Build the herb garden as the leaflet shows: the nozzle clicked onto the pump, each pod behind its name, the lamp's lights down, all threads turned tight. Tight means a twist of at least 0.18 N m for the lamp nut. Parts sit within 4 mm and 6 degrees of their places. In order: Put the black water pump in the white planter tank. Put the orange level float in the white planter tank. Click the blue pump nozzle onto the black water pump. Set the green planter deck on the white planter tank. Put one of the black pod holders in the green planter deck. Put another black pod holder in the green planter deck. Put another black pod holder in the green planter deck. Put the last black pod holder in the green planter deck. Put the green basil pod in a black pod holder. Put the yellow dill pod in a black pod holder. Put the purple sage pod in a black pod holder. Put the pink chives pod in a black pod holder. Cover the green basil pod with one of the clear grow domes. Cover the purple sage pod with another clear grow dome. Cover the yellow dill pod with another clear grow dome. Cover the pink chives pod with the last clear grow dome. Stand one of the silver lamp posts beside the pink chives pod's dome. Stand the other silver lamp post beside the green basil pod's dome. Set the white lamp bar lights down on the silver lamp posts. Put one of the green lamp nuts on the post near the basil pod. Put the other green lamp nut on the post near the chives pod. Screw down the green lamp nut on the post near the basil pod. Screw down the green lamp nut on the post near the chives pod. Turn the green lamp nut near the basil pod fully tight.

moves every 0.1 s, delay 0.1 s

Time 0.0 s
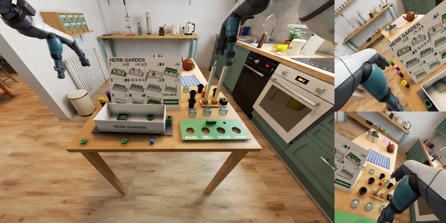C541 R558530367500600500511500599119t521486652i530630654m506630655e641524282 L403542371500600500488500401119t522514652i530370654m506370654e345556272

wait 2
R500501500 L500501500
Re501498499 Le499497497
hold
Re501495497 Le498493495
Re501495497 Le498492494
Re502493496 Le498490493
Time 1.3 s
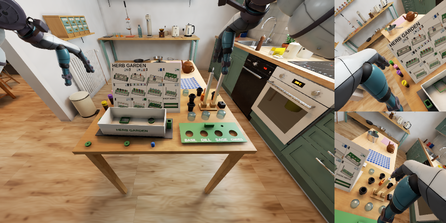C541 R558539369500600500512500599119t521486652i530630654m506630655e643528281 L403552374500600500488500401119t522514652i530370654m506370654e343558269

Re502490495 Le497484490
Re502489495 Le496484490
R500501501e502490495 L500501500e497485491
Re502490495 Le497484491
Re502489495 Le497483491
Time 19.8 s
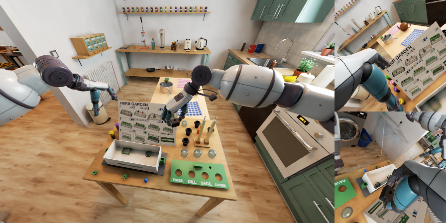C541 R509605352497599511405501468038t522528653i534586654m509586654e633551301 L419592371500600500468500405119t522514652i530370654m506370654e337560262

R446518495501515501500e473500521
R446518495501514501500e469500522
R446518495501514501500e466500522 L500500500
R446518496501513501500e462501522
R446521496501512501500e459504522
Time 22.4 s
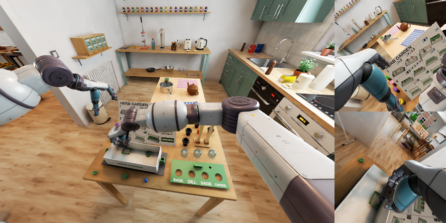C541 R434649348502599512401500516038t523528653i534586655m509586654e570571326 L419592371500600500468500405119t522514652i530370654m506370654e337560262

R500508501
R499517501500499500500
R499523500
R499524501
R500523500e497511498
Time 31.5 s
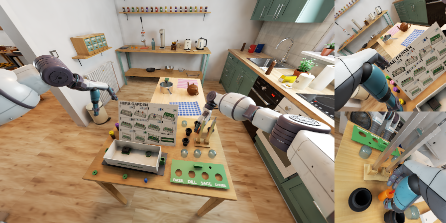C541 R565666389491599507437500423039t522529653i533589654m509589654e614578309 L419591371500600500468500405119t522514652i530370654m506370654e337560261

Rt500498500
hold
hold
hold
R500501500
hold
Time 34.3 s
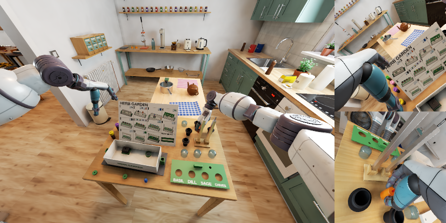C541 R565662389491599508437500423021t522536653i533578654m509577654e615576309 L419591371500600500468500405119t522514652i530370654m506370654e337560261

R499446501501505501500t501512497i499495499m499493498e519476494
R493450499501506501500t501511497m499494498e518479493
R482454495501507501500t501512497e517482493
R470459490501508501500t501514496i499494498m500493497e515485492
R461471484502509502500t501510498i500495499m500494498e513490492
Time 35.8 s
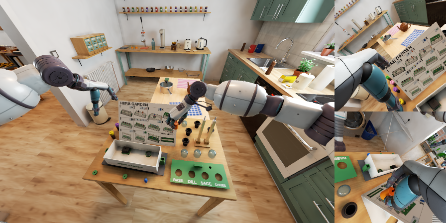C541 R511628364494597523408504461021t522536653i534578654m509576654e628560304 L419592371500600500468500405119t522514652i530370654m506370654e337560262

R452513474502510501500e484501512
R453514474502510501500e480502514
R454516474503509501500e477505515
R455520474503508501500e474511515
R457524476503508501500e471517514
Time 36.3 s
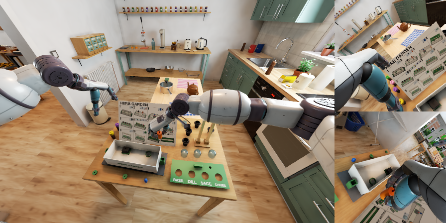C541 R487635350499596527402505479020t522536653i534578654m509576654e617562311 L419592371500600500468500405119t522514652i530370654m506370654e337560262

R460529478502507500500
R468536482502506500500
R481540490502505500500
R492538495
R498531498501501501500
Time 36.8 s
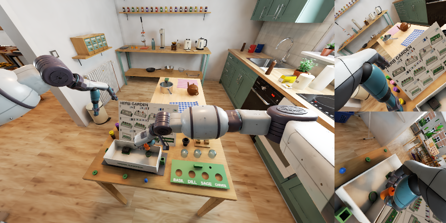C541 R471651341502595530401506490020t522536653i534578654m509576654e605576314 L420592371500600500468500405119t522514652i530370654m506370654e337560261

R500520500
Rt500510498i499496499m499494497
hold
R500500500
hold
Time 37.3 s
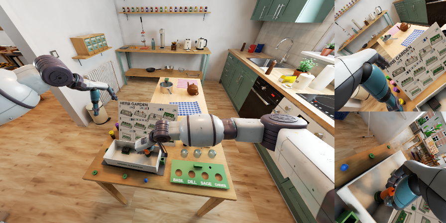C541 R470658341502595530401505491021t522536653i534578654m509576654e605580313 L419591371500600500468500405119t522514652i530370654m506370654e337560261

R501503500
R502507501
R502510501
R501507501
R501505500
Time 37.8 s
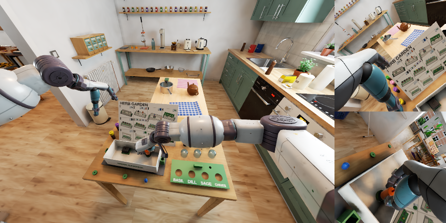C541 R471661341502595530401505491021t522536653i534578654m509576654e605581312 L419592371500600500468500405119t522514652i530370654m506370654e337560261

R500504500
R500503499
R500501498e499498501
R500501499498500500500
R500501501494500501500
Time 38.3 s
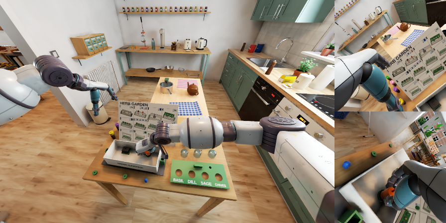C541 R471662341502595530401505491021t522536653i534578654m509576654e605581312 L419591371500600500468500405119t522514652i530370654m506370654e337560261

R501502504491500502500
R501501506490500502500
R501502506491500501500
R500502505493500501500
R500503503495500501500
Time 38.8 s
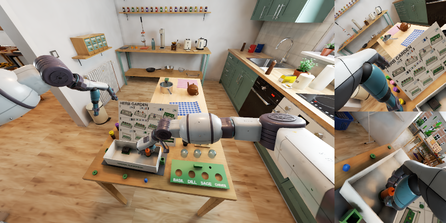C541 R471664342499599516400501490021t522536653i534578654m509576654e604580314 L419592371500600500468500405119t522514652i530370654m506370654e337560261

R500504501
R500504500
hold
hold
hold
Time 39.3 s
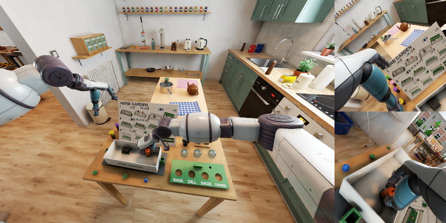C541 R471665343499599512400500490021t522536653i534578654m509576654e603580314 L419592371500600500468500405119t522514652i530370654m506370654e337560262

Lm500501500
Li498500500m500518500
Li495500500m501556481
Li493500499m502565457
Li494500499m502548444
Lm502519461
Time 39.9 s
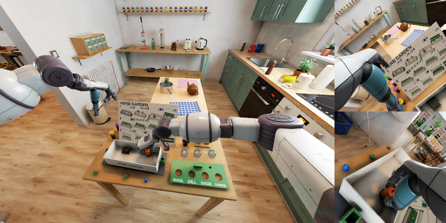C541 R471665343499599512400500490021t522536653i534578654m509576654e603580314 L419592371500600500468500405088t522514652i523371653m508440611e337560262

hold
Lm500501494
hold
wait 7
Rt500509498i499496499m500496499 Lt500499500i500508502
Rt500503499i500498499m500498499 Lt500495501i500512502
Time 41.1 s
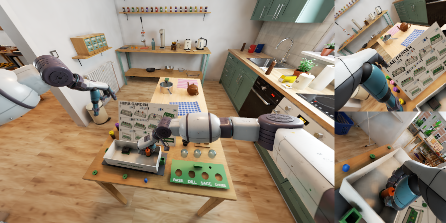C541 R471665343499599512400500490021t522536653i534578654m509576654e603580314 L419592371500600500468500405084t522513652i522373653m508445593e337560262

Rt500499500i500501500m500500499 Lt500493501i500513501
Rm500501500 Lt500491501i500511500
Ri500501500m500501500 Lt500490500i500510500
Rt500499500i500501500m500501500 Lt500489500i500510500
Rt500497500i500503500m500503500 Lt500489500i500511500
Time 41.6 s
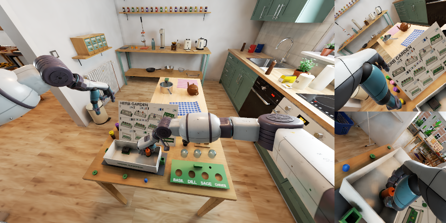C541 R471665343499599512400500490025t522534653i534580654m509578654e603580314 L419592371500600500468500405059t522499653i522393654m508445593e337560262

Rt500495500i500506500m500508500 Lt500490500i500511500
Rt500497500 Lt500489500i500510500
Rt500499500i500502501 Lt499489500i500510500
Lt500489500i501510500
Lt500490500i500504500
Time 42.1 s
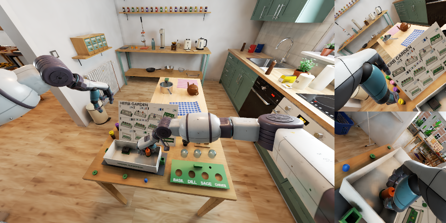C541 R471665343499599512400500490035t521530653i534585655m509586654e603581314 L419592371500600500468500405034t521482653i522410654m508446592e337560261

Lt500490500i500504500
Lt500490500i500504500
Lt500494499i501510499m500500499
Lt500501500i500500501m500500501
Lt500500501i500499500m500500501
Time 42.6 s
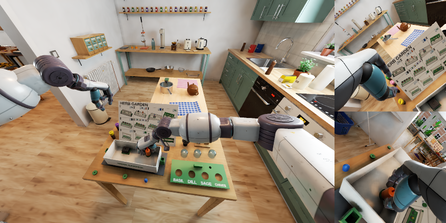C541 R471665343499599512400500490035t521530653i534585655m509586654e603581314 L419592371500600500468500405019t521471653i523417654m508446592e337560261

Lt501494499i501506499m501500500
Lt502478495i503521494m500500496
Lt500499500i500498500m500500501
R500499500 L500500499m500500502
R500491500e501492502 L503499494500501500500i498488503m500500502
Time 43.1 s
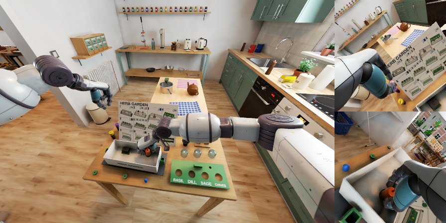C541 R471665343499599512400500490035t521530653i534585655m509586654e603581314 L419592371500600500468500405007t522462652i524423653m509446592e337560261

R500480500e503486504 L507498487500502500500
R500465500e505480504 L513502476500506500500
R500457499e506477504 L520510466500511500500
R501456500500501500500e506475504 L523516461500515500500
R503465499499502500500 L525522460499517500500
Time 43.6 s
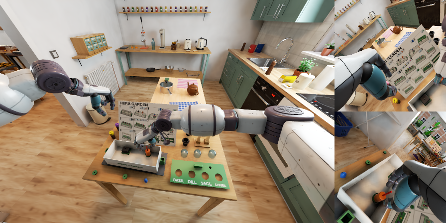C541 R471647343499599513400500491035t521530653i534585655m509586654e606570316 L427595357499600501455500411018t521468653i523415655m509446593e334553255

R514472499499504500500 L525524463499517499500
R526472501499507500500 L524524467500518499500
R539474500499510500500 L523524470499518499500
R547474499499512500500e542481476 L523525471499518499500
R551475499498514500500e545481472 L522525472499518500500
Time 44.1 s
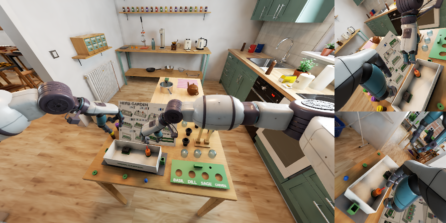C541 R487633342500599512400500505035t521530653i534585655m509586654e622561308 L440608340499600501428500430018t521468653i523415655m509446593e332549250

R551476500498516500500e544482469 L521525474500518500500
R551480499498517500500e542487467 L521527475499519500500
R551478501499517500500e540486464 L520526477499518499500
R552480500498517500500e538487462 L520527477499518500500
R552480500498518500500e535487461 L521527478500518500500
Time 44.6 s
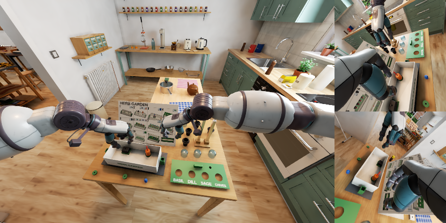C541 R515620342502600508407499536035t521530653i534585655m509586654e644553289 L451622326499600501409500458018t521468653i523415655m509446593e334558253

R552482500498519500500e533489460 L521530478500518500500
R552481501499519500500e530489458 L521530479500518500500
R552482501499519500500e527490458 L521532479499518500500
R552483501498519500500e525491458 L522534479499518500500
R551484500498519500500e524492458 L523538479500518500500
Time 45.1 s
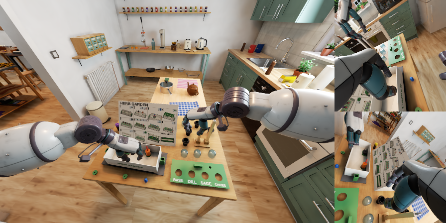C541 R543611342504600504425500566035t521530653i534585655m509586654e660548267 L463639315500600500400500491018t521468653i523415655m509446593e340576259

R552482501499518500500e520491458 L523540480500517500500
R553484501499518501500e518492457 L520542482500515501500
R553484501499519501500 L517540486500513500500
R554485500499519501500 L511534491500509500500
R554485501499518500500 L505524496
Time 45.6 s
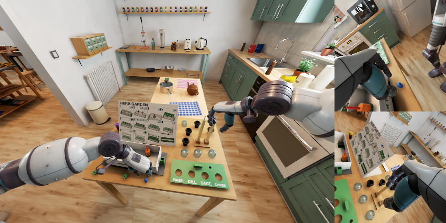C541 R568603343502600502449500586035t521530653i534585655m509586654e668545248 L472659307500600500401500515018t521468653i523415655m509446593e347592263

R554485501499517500500 L501513499
R554486501499516500500
R555487502500516501500
R555488502500515501500
R553490501500513500500
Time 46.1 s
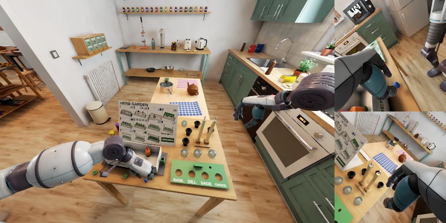C541 R600595343500600500480500598035t521530653i534585655m509586654e674544224 L473664306500600501401500517018t521468653i523415655m509446593e349596263

R550492502500511500500
R540496502500508500500
R527500501500505500500
R514502501
R504501500500501499500
